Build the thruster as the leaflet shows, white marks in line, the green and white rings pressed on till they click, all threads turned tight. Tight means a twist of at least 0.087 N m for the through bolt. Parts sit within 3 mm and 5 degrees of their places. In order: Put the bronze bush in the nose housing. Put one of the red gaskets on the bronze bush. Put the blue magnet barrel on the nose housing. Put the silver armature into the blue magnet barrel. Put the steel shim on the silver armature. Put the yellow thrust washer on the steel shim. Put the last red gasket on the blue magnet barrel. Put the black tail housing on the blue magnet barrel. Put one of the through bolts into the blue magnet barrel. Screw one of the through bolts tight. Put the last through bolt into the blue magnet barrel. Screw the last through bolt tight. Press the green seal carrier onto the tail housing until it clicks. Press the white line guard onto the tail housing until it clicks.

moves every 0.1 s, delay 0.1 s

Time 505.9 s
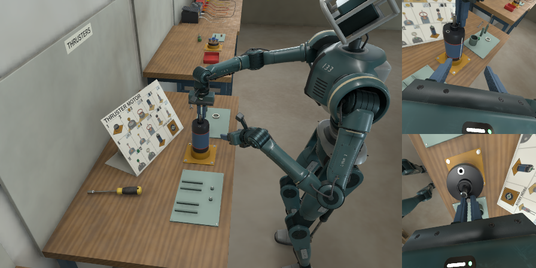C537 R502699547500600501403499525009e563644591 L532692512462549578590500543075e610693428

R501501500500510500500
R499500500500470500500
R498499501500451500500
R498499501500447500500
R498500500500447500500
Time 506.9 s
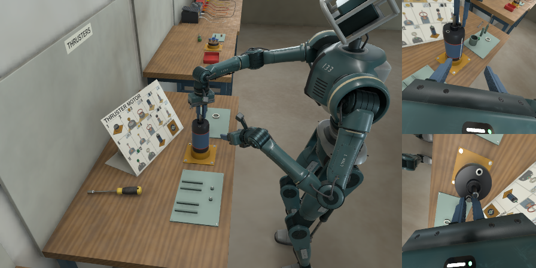C537 R501699548500600501410500457015e563643591 L532692512462549578590500543075e610693428

hold
hold
R501500500500522500492
R501500500500544500500
R503500501500552499500
R503500500500553500500
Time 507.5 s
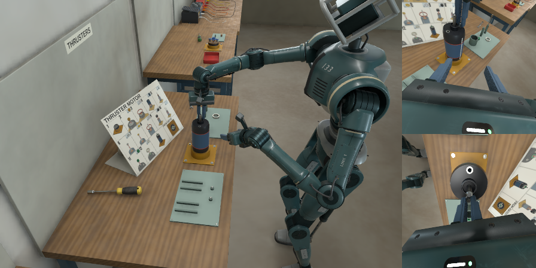C537 R501699548500600501400500497009e563643591 L532692512462549578590500543075e610693428

R503500500500552500500
R502500500500546500506e502507499
R501500500500510500500
R500500501500470500500
R498500501500451500500
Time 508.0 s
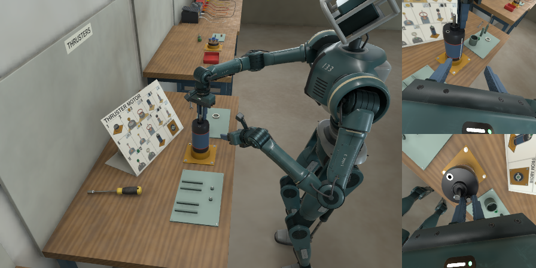C537 R502699547499600501413499549015e564646591 L532692512462549578590500543075e610693428

R497500500500447500500
R498499499500447500500
R499499499501453500492
R500500500500490500500
R501500500500529500500
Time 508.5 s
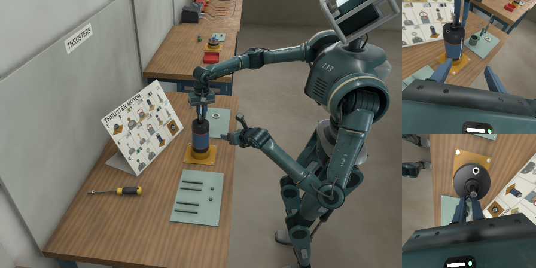C537 R501699548499600501406500466010e563643591 L532692512462549578590500543075e610693428

R503500501500549500500
R503500501500553500500
R503501500500555500497e502508500
R502501500500547500506
R501500500500510499500
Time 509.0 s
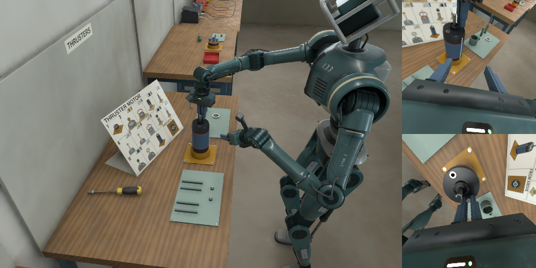C537 R502699547499600501414499551009e563645591 L532692512462549578590500543075e610693428

R500500501500471499500
R498500501500451500500
R498500501500447500500
R498500500500447500500
R498499499500454500492
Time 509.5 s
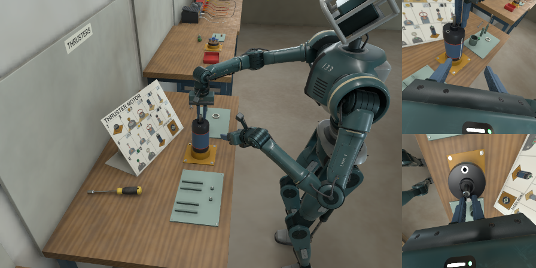C537 R502699548500600501400500493015e563644591 L532692512462549578590500543075e610693428

R500500500500491500500
R501500500500529500500
R503500500500550500500
R503500500500553500500
R503501500500554500497e502508500
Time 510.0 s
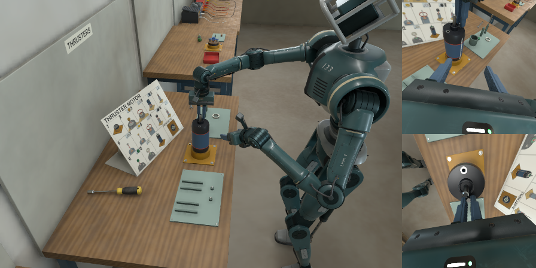C537 R502699548500600501401499516009e563643591 L532692512462549578590500543075e610693428

R502501500500546500506
R501500500500510500500
R500500501500470500500
R498499501500451500500
R498500500500446500500
